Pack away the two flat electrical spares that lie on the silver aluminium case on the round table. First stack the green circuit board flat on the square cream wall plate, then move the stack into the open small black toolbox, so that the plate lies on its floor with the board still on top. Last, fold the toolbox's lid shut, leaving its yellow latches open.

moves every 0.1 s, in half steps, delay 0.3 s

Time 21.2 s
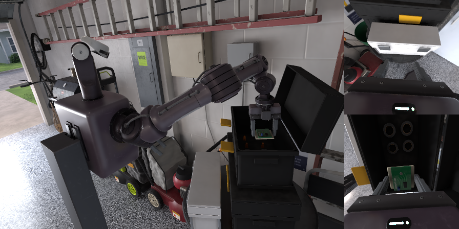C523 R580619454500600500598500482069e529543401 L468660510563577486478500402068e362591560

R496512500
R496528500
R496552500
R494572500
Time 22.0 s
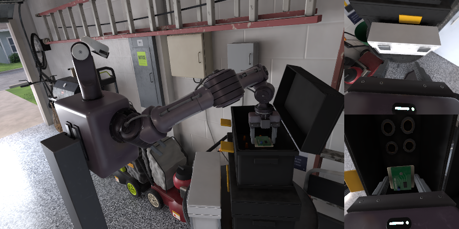C523 R580630454500600499598500482069e531548400 L468660510563577486478500402068e362591560

R496588499e516558508
R496586500e513552511
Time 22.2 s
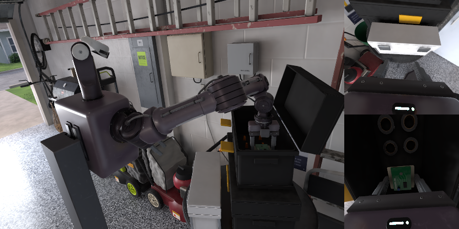C523 R580640455500600499598500482069e533553400 L468660510563577486478500402068e362591560

R496576499e510548512
R498560499e508540514
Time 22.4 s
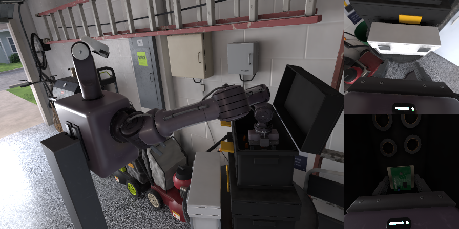C523 R580651454500600499598500482069e535560399 L468660510563577486478500402068e362591560

R496540500
R496522500
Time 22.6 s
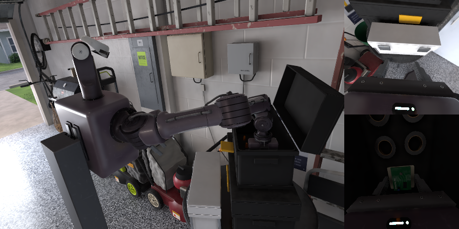C523 R580661454500600499598500482069e536566400 L468660510563577486478500402068e362591560

R496508500
hold
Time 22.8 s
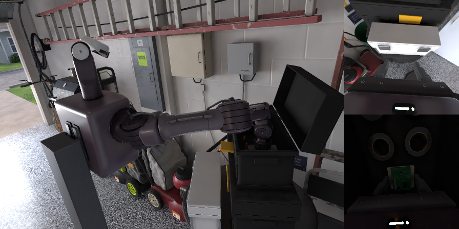C523 R580668454500600499598500482069e537570401 L468660510563577486478500402068e362591560

R496502499
hold
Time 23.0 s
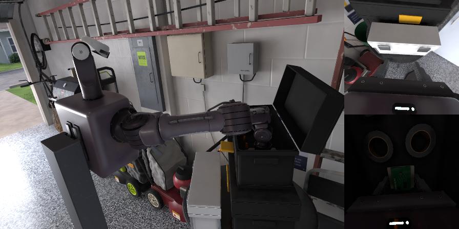C523 R580671454500600500598500482069e537571401 L468660510563577486478500402068e362591560

R496502499500500500519
hold
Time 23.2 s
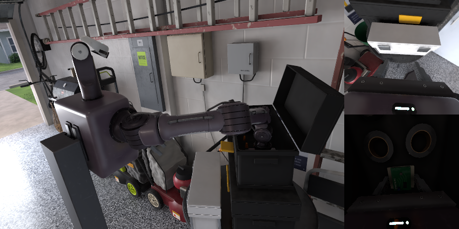C523 R580671455500600500598500482069e537571401 L468660510563577486478500402068e362591560

hold
hold
hold
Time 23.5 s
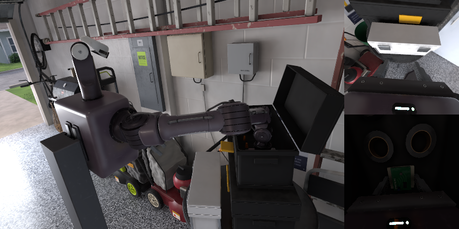C523 R580671455500600500598500482069e537571401 L468660510563577486478500402068e362591560

hold
R499498497
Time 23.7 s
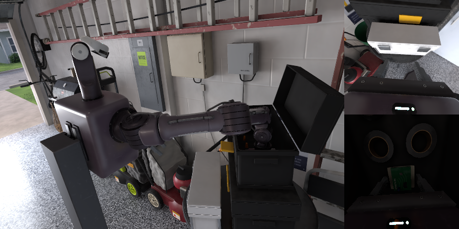C523 R580671455500600500598500482085e537571401 L468660510563577486478500402068e362591560

R499482497
R498462499
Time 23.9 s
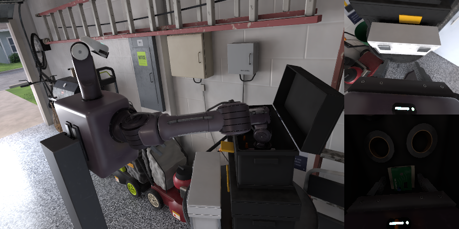C523 R580671455500600500598500482088e537572401 L468660510563577486478500402068e362591560

R496432500
R494410498
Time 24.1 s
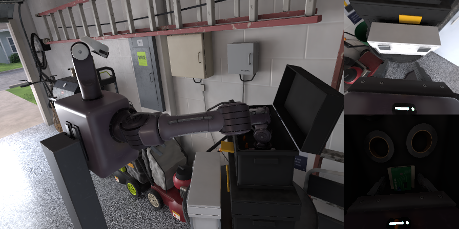C523 R580671454500600500598500482088e537571401 L468660510563577486478500402068e362591560

R494396498
R496392500
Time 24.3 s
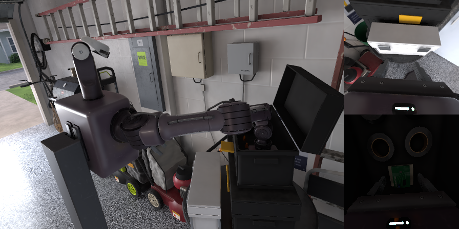C523 R580666455500600500598500482088e537570400 L469660510563577486478500402068e362591560

R497390501e490450509
R499394502501500498508e484430513
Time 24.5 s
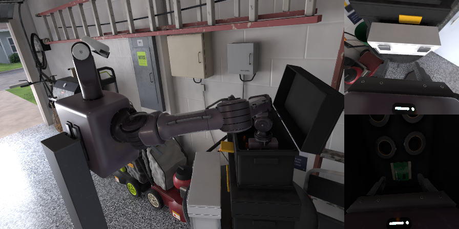C523 R580655454500600500598500482088e536567398 L468660510563577486478500402068e362591560

R505410508507498492500e484446498
R512430513514494486500
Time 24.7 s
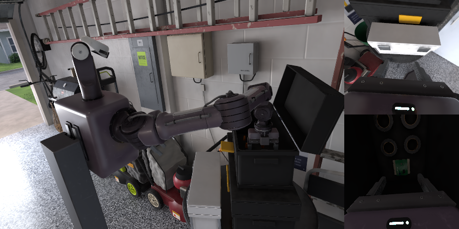C523 R580643454500600500598500482088e535564397 L468660510563577486478500402068e362591560

R519444518518492479500
R529446526522492474500
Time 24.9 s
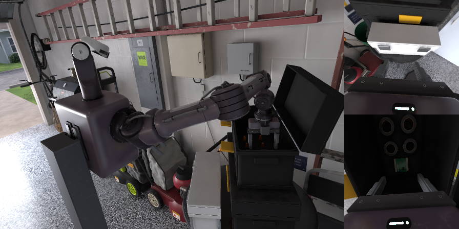C523 R581632455502600501598499482088e533556397 L468660510563577486478500402068e362591560

R534436530520492473500
R536422528519492471500
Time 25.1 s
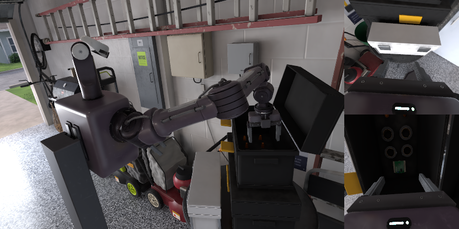C523 R582625457508599508599493485096e532554394 L468660510563577486478500402068e362591560

R535408526515494471500
R533396521510494472500e489474500
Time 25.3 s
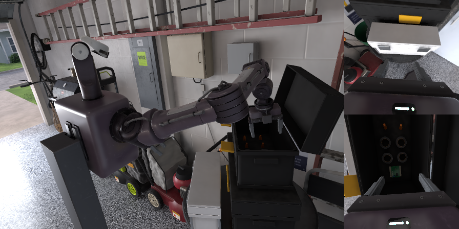C523 R586619460517597516598485487096e531554390 L468660510563577486478500402068e362591560

R534392512508496473500e489466507
R537392505505498474500
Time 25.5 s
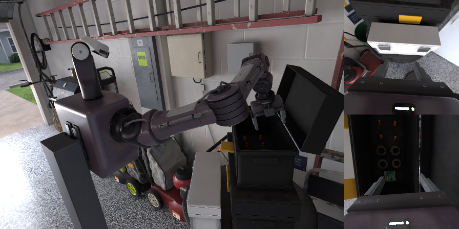C523 R591610463527593524596475488096e530554387 L468660510563577486478500402068e362591560

R543396499500498477500
R549404495499500478500
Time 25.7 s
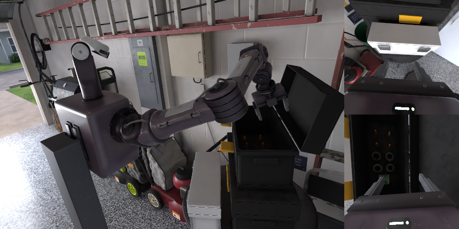C523 R595599465536589527593465489096e528552386 L468660510563577486478500402068e362591560

R562418487496504482500
R579438476493506485500
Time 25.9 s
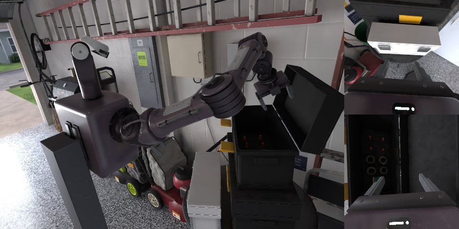C523 R599587465544585529590457489096e527548387 L468660510563577486478500402068e362591560

R590472469493508491500
R593504466493510495500
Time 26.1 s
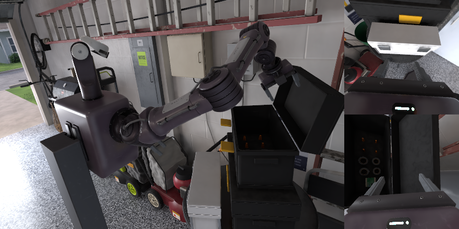C523 R606577464551581528586450489096e526545390 L468660510563577486478500402068e362591560

R587524466492512497500
R575534470492510499500
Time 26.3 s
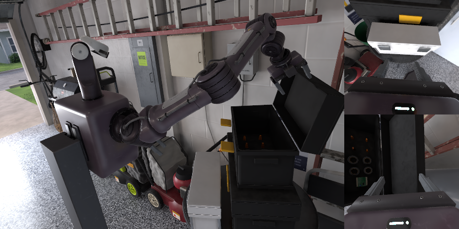C523 R615571461555580525583446489096e526541395 L468660510563577486478500402068e362591560

R548542479494506498500
R523546489496504499500
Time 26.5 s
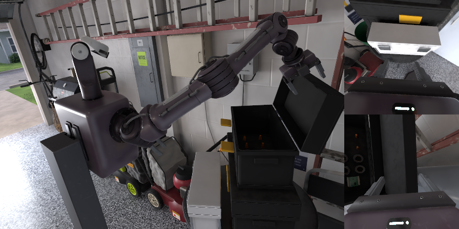C523 R626573458557580520582445487096e527540403 L468660510563577486478500402068e362591560

R510540491
R504532495
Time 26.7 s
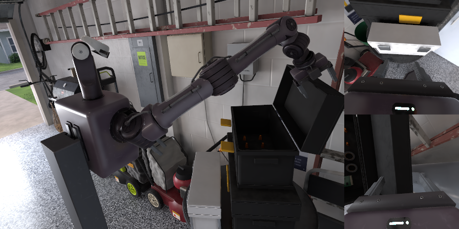C523 R634577455557581516582445486096e529542413 L469660510563577486478500402068e362591560

R499520497
hold
